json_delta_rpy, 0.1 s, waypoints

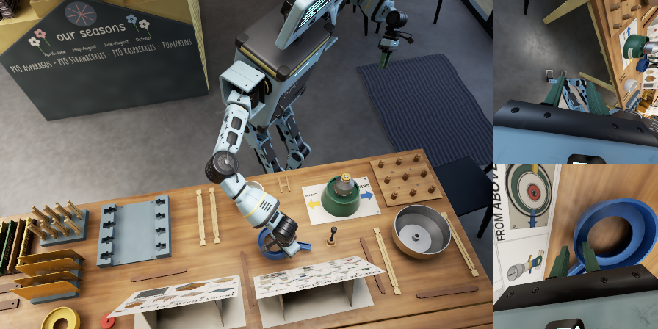R 449 -551 47, 0 0 -100, -99 17 0, 26. L 301 406 217, 17 -53 -83, -3 -84 54, 42. Base. Camera 773 -984 1469, -41 38 -83, 76 64 -8

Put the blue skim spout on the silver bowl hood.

{"right": {"position": {"x": 0.0, "y": 0.0, "z": -5.8}, "rotation": {"roll": -0.1, "pitch": 0.0, "yaw": -0.2}}, "left": {"position": {"x": 0.1, "y": -0.5, "z": -0.4}, "rotation": {"roll": 0.6, "pitch": 0.0, "yaw": -0.1}}, "base": {"forward": -0.2, "left": 0.2, "turn_left": 0.0}}
